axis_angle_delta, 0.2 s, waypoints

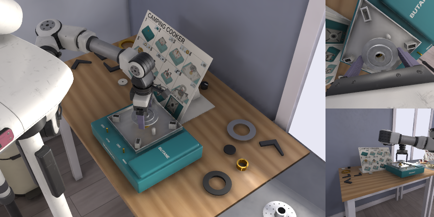R 558 -144 128, 0 -1 -100, -92 -38 0, 95. Base. Camera -202 -727 1089, 60 40 -70, 55 -83 -1

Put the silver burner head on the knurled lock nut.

position: 0.6 1.0 -0.6; rotation: 0.79 -0.53 0.31 0.2; gripper: 8.5
base: 0.0 0.0 0.0
